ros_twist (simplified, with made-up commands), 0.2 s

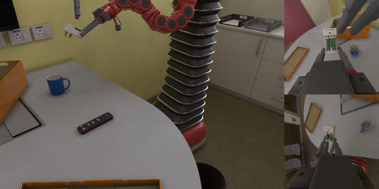R 684 35 1160, 26 54 -80, -1 -83 -56, 19. L 696 91 1089, 87 0 -49, -13 -96 -23, 43. Camera 1009 1027 1344, -48 -71 -52, -83 56 0

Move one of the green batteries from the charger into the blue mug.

right_twist: {linear: {x: 0.035, y: 0.047, z: -0.031}, angular: {x: -0.16, y: -0.11, z: 0.21}}
right_gripper: {position: 0.019}
left_twist: {linear: {x: 0.021, y: -0.007, z: 0.032}, angular: {x: 0.03, y: -0.03, z: -0.01}}
left_gripper: {position: 0.033}
